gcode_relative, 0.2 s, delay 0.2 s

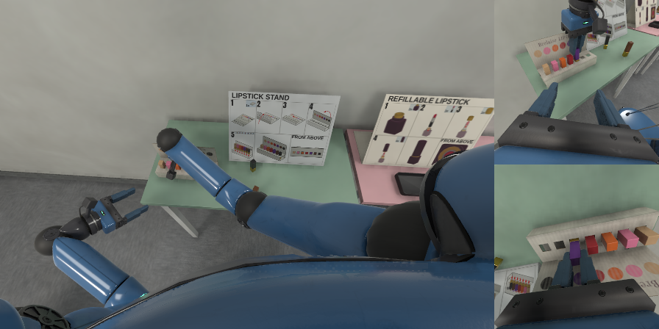R 573 92 89, 24 -9 -97, 34 94 0, 18. L 438 282 128, 50 -74 -45, -86 -48 -18, 69. Base. Camera 96 -16 797, 50 -13 -86, -24 -97 0

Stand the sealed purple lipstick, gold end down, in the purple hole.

T1 G91 G1 X0.1 Y-0.8 Z-4.7 A-0.1 B0.1 C0.0 S32.8
